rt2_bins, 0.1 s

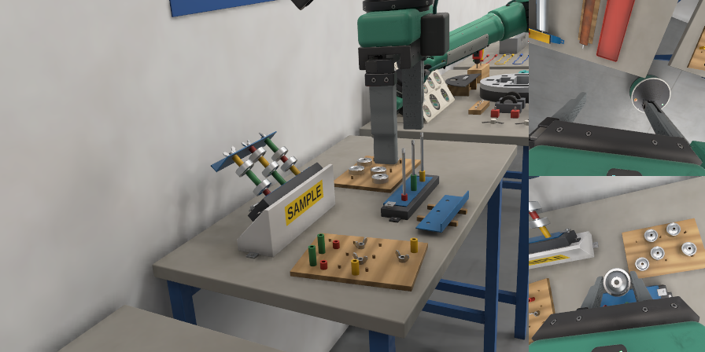R 661 -351 191, 47 -5 -88, -12 -99 -1, 48. L 392 579 453, 0 0 -100, 0 -100 0, 110. Base. Camera 264 1134 611, 43 -84 -32, -90 -43 -10

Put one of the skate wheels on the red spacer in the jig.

0 110 142 131 128 128 128 167 128 128 128 128 128 128 0 128 128 128
